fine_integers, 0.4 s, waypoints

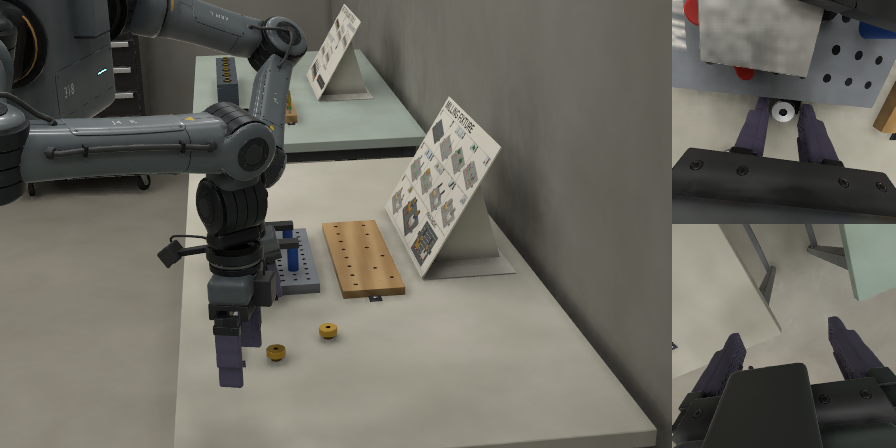R 401 -355 200, 0 0 -100, 0 -100 0, 94. L 305 224 20, 19 16 -97, 94 26 23, 33. Base. Camera 685 -1424 793, -14 92 -35, 99 14 -2
40107,-35526,19957,31414,-12,-5,9400,30473,22430,1986,18349,24560,3802,3343,0,0,0

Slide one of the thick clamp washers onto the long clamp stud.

40073,-35497,19961,31415,-11,-6,9400,30430,22394,1938,18342,24556,3786,43,15,3,1
